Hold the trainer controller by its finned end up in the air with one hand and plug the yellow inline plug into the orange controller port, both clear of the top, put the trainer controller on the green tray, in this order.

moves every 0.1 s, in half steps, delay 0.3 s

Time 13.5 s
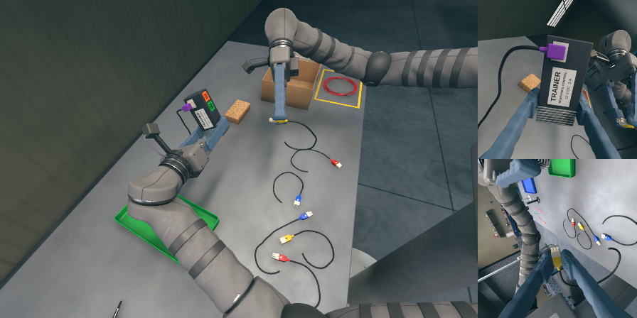C551 R521594357492545411523588542013e603597416 L481602363536518592584452476055e519607250

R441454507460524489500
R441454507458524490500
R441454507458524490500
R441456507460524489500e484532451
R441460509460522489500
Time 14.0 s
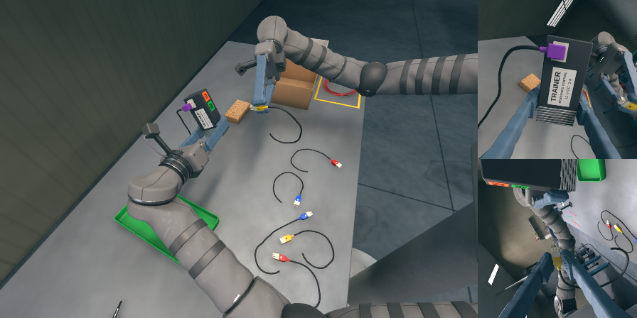C551 R509584358480518404534593511013e599602409 L481602363536518592584452476055e519607250

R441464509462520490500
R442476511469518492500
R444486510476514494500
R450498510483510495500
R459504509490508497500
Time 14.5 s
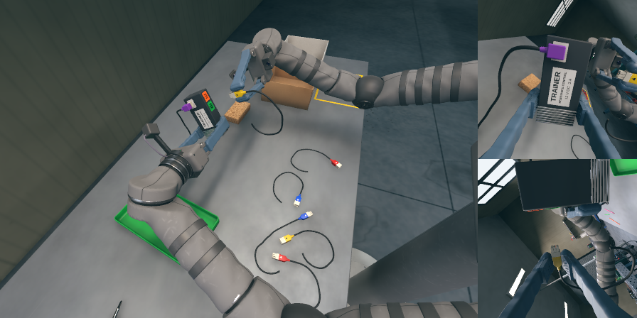C551 R496576360465493406540589478013e595607400 L481602363536518592584452476055e519607250

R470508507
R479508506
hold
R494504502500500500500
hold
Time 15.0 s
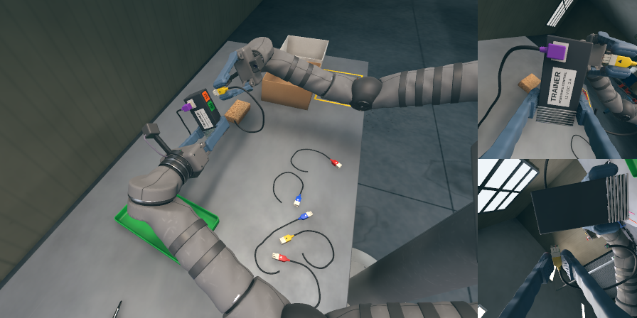C551 R487576362460485410541585467013e591605395 L481602363536518592584452476055e519607250

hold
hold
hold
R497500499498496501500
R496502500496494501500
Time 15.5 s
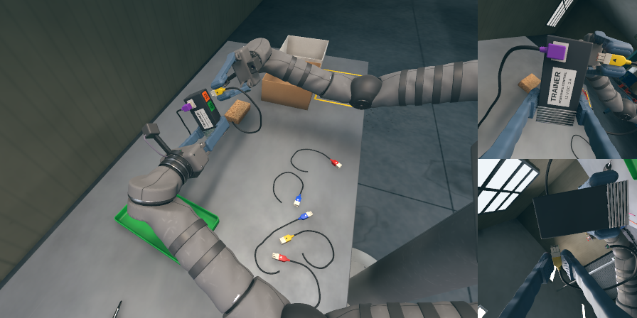C551 R486576362459485410540585467013e590604395 L481602363536518592584452476055e519607250

R494502500495488504500
R492502501493486505500
R489504500493486505500
R492504501493486505500
R492504501495490504500
